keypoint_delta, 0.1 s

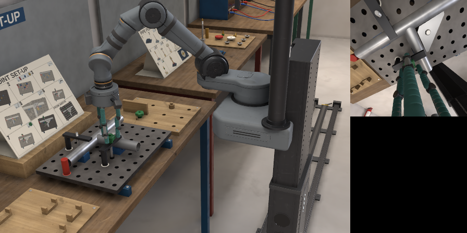R -273 789 1436, 0 100 0, 18 0 98, 48. Base. Camera 917, -2 45 89, 100 4 0

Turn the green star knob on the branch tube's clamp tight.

R499500500534500502469500498 B500500500
